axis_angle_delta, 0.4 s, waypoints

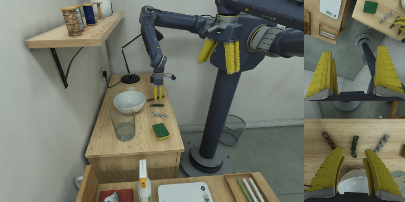R 521 -48 75, 0 -1 -100, 43 90 -1, 56. L 436 297 389, 0 0 -100, 17 -99 0, 110. Camera 884 729 625, -31 -77 -56, -92 39 -2

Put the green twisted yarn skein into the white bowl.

right position: 0.0 -0.2 -6.7; rotation: 0.68 -0.19 -0.70 0.7; gripper: 5.5
left position: 0.0 0.0 0.0; gripper: 11.0
